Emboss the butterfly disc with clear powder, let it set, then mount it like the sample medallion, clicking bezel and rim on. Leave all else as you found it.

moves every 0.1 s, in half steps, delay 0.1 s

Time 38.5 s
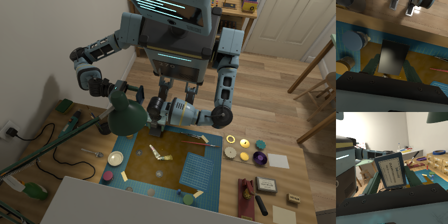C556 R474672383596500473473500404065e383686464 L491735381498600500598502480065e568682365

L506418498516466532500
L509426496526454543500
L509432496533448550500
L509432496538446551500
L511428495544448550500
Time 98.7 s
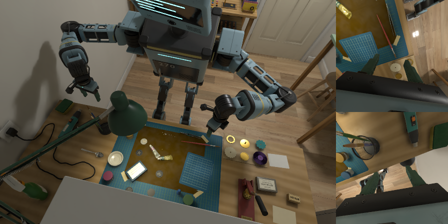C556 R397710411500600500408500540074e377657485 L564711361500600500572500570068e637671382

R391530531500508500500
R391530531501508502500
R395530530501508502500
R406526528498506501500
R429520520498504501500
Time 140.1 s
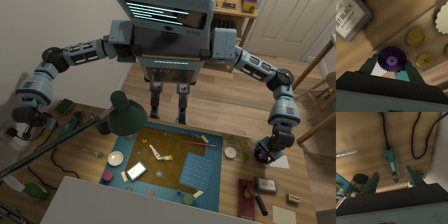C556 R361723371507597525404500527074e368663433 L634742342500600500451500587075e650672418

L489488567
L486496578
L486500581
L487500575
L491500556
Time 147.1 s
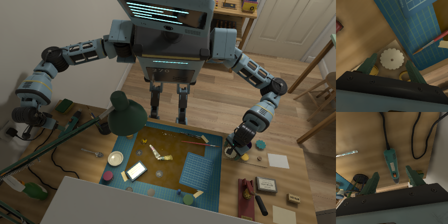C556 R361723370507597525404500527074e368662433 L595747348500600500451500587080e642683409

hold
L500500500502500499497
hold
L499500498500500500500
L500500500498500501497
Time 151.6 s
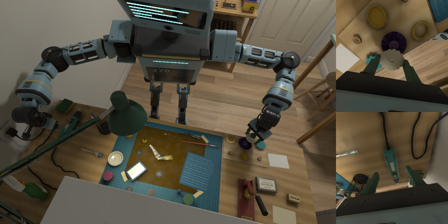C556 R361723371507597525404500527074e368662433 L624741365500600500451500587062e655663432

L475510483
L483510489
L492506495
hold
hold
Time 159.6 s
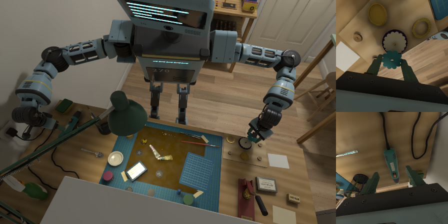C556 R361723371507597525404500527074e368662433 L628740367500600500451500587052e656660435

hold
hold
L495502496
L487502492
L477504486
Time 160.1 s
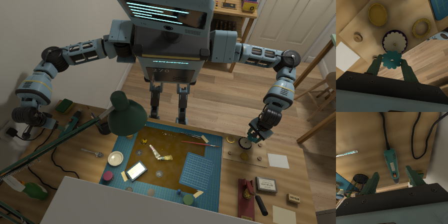C556 R361723371507597525404500527074e368662433 L627740367500600500451500587052e656661434

L469508482
L472510483
L477510486e495514482
L486508493
L495504496
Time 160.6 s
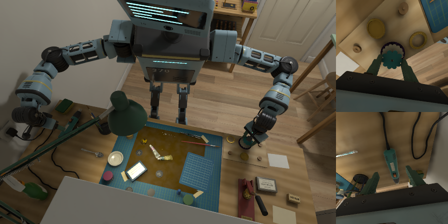C556 R361723370507597525404500526074e368662433 L620742362500600500451500587052e654666428

hold
hold
hold
L498500501
L498502501
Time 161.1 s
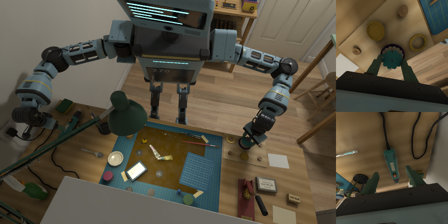C556 R361723371507597525404500527074e368662433 L620743362500600500451500587052e654666428

L500506500
L500508500
L500512500
L500516500
L500514500
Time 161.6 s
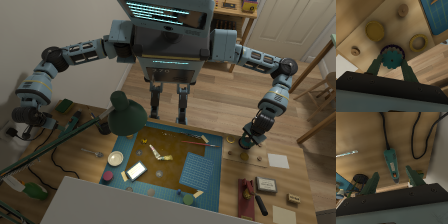C556 R361723371507597525404500527074e368662433 L620745362500600500451500587052e654667428

L500508500
hold
hold
L500500500
hold
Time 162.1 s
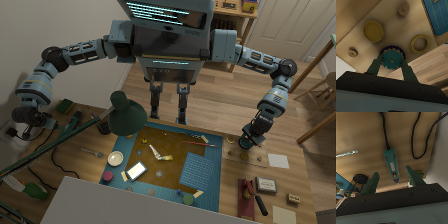C556 R361723371507597525404500527074e368662433 L620746362500600500451500587052e654668428

L500500500500500500512
hold
hold
hold
hold
L500494500
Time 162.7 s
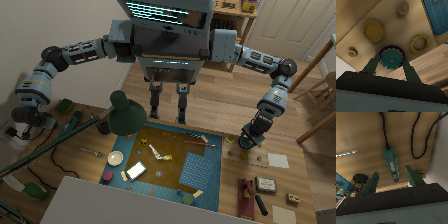C556 R361723371507597525404500527074e368662433 L620746362500600500451500587064e654668428

L499486498
L499472496
L497462488500500500497
L491464468
L485472448
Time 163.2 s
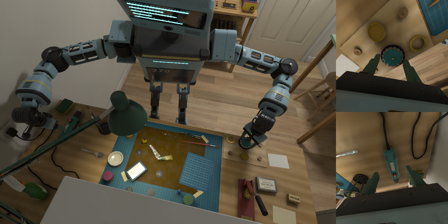C556 R361723371507597525404500526074e368662433 L619740360500600500451500587061e653668426

L482486433
L482496428
L486500445
L491500465498500501497
L496500483498500501497
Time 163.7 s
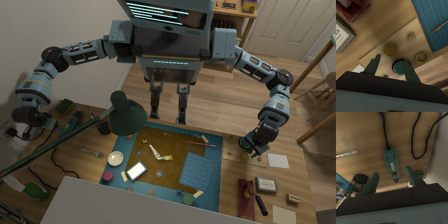C556 R361723370507597525404500526074e368662433 L615737344500600501451499587060e647676413

hold
hold
hold
hold
L500510500
L498522501
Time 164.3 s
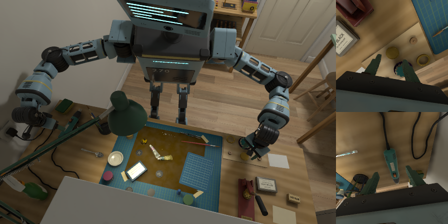C556 R361723371507597525404500527074e368662433 L614738343499600500451500587058e647676413

L498534501e498504497
L497542499
L497538499
L498532501
L500520500
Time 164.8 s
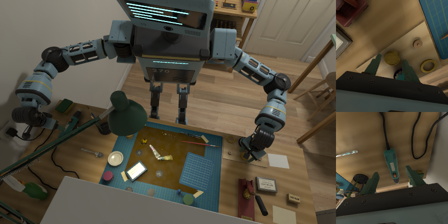C556 R361723370507597525404500527074e368662433 L614747343499600500451500587058e646679412

L500512500
L500506500
hold
hold
L500500500500500500460
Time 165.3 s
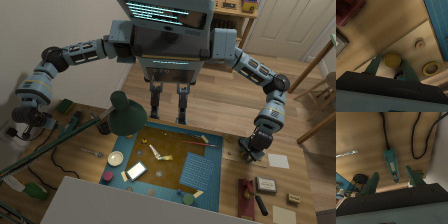C556 R361723371507597525404500527074e368662433 L614749343500600500451500587058e646679412

L500500500500500500460
L500500500500500500460
L500498500500500500490
L500498500500500500490
L500500500500500500490
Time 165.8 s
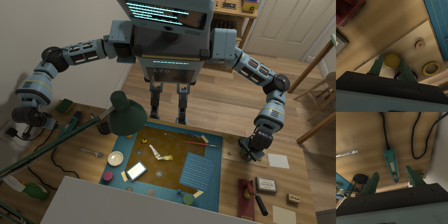C556 R361723371507597525404500527074e368662433 L614749343500600500451500587045e646679412

hold
L500500500
hold
hold
hold
L500494500
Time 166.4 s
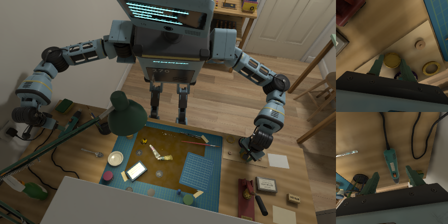C556 R361723371507597525404500527074e368662433 L614749343500600500451500587045e646679412

L500486500
L501474502
L503464505
L509462518
L517470534
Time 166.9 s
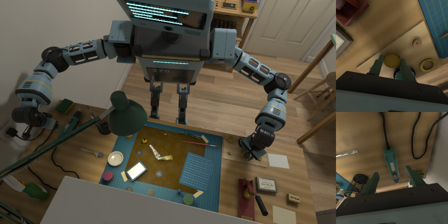C556 R361723370507597525404500527074e368662433 L614743344500600500451500587045e648676414

L529482555
L538494569
L538498573
L536500570
L527500552
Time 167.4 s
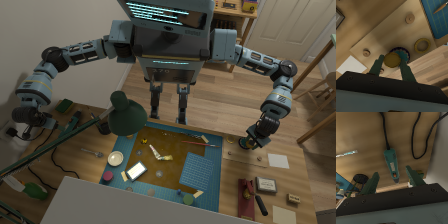C556 R361723371507597525404500527074e368662433 L623739360500600499451500587045e655664430

L518500531
L507500514
hold
L500500500
hold
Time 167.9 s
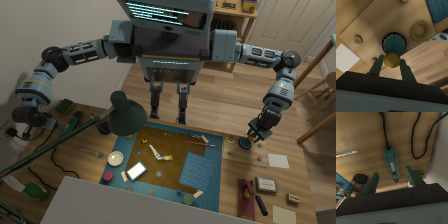C556 R361723371507597525404500527074e368662433 L627739367500600500451500587045e656660434

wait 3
L495500496
L488502493
L481506489
L476508485
L476508485
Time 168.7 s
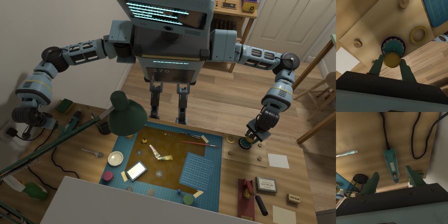C556 R361723371507597525404500527074e368662433 L623740364499600500451500587045e655664431

L481508489
L488508493
L496506498
hold
hold
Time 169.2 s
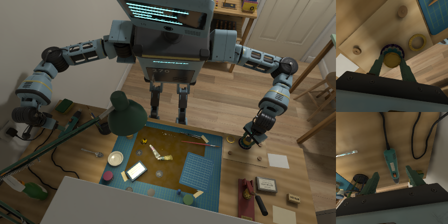C556 R361723370507597525404500527074e368662433 L620742362500600500451500587045e654666429

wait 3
L499504498
L499508498
L498512501
L498512501
L500514500
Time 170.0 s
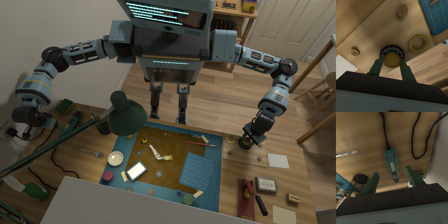C556 R361723371507597525404500527074e368662433 L619744362500600500451500587045e654667428

L500514500
L500518500
L500522500
hold
hold
L500522500
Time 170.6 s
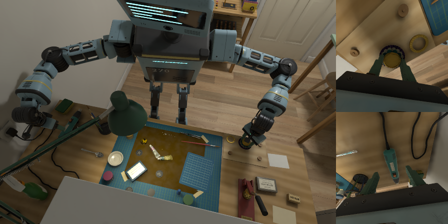C556 R361723371507597525404500527074e368662433 L620745362500600500451500587045e654668428

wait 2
L500518500
L500512500
L500504500
L500496500
L500492500
L500490500
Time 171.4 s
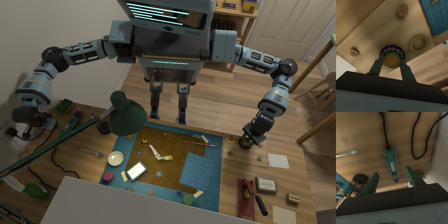C556 R361723370507597525404500527074e368662433 L620744362500600500451500587045e654667428

hold
hold
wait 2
L500502500
L500504500
L500506500
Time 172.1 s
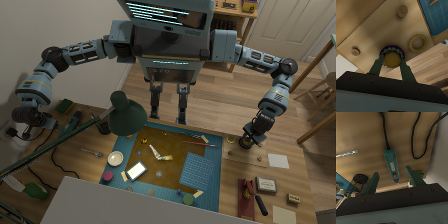C556 R361723371507597525404500527074e368662433 L620744362500600500451500587045e654667428

hold
L500504500
hold
L500500500500500500510
L500500500500500500508
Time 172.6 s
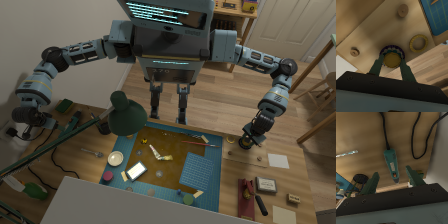C556 R361723371507597525404500527074e368662433 L620745362500600500451500587046e654667428

hold
hold
hold
L500494500
L497484499500500500497
L490472499
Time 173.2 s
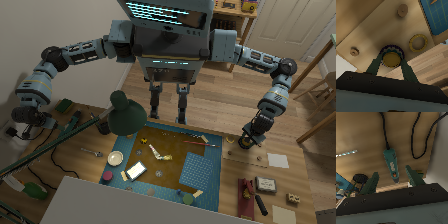C556 R361723370507597525404500527074e368662433 L619744362500600500451500587050e654667428

L477466501500504500500
L446472502500510500500
L417482501502512499500
L402490500502514499500e479534449
L395494500500516500500
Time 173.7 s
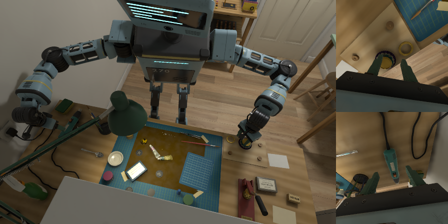C556 R361723371507597525404500527074e368662433 L605737362500600500457500590050e651671421

L391494502500518500500
L390496503500518500500
L391496502500516500500
L391498502500516500500
L390496500500518500500
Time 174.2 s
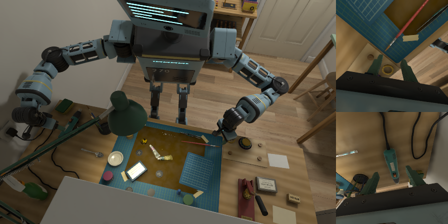C556 R361723371507597525404500527074e368662433 L575735363500600500472500596050e638685403

L390496500500518500500
L390496500500516500500
L391496502500516500500e415516436
L391496502500518500500e416494433
L393496501500518500500e411492441
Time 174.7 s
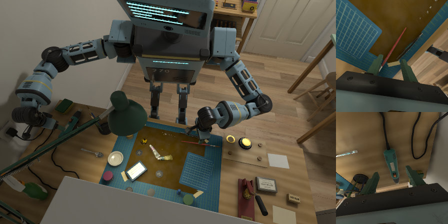C556 R361723370507597525404500527074e368662433 L544734363500600500489500599050e615690384

L391496502500516500500e407488446
L390494500499516503500e405480452
L392494499499516503500e401488462
L391496502500518500500
L391496502500518500500
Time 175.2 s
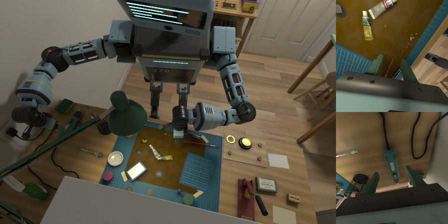C556 R361723371507597525404500527074e368662433 L514733363500600500505500600050e587688372

L390494500498516501500
L396500501498514501500
L396504501499514503500
L407514501499510503500
L423524503500506500500
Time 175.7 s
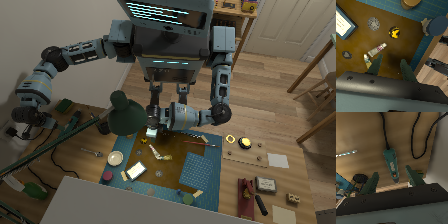C556 R361723371507597525404500526074e368662433 L484733364500600500519500598050e559685371

L446526502
L468520502
L486510500
hold
hold
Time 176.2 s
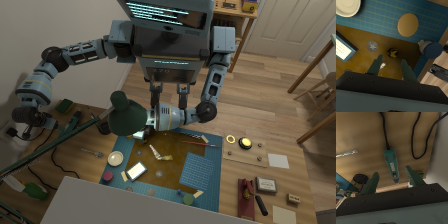C556 R361723371507597525404500527074e368662433 L473738364501600500521500598050e550686373

hold
hold
L501512502
L499526503
L499540503
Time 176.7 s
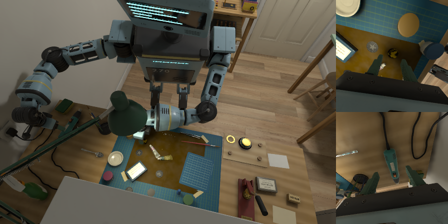C556 R361723371507597525404500527074e368662433 L473740364500600500521500598050e550687374

L501550504
L501546502
L501534502
L501520502
L500510500
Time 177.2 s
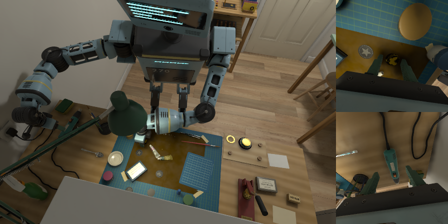C556 R361723371507597525404500527074e368662433 L474750365500600500521500598050e550691376

hold
L502508499
hold
L502508499500500500500
hold
hold
L502506499
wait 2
L502504499500500500497
L502504499500500500496
hold
